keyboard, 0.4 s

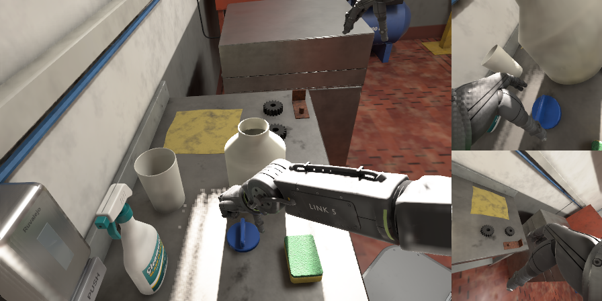R 312 289 739, 0 100 0, -66 0 75, 81, tips 13 -10 103, 18 89 104, 3 90 105, -11 90 102, -24 88 86. L -20 537 401, 0 100 0, 72 0 -69, 81, tips 13 11 103, 20 -89 104, 5 -90 105, -8 -34 56, -18 -32 50. Camera 622, -7 65 76, 99 11 0

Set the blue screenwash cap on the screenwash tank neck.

L> a5 f49 w1
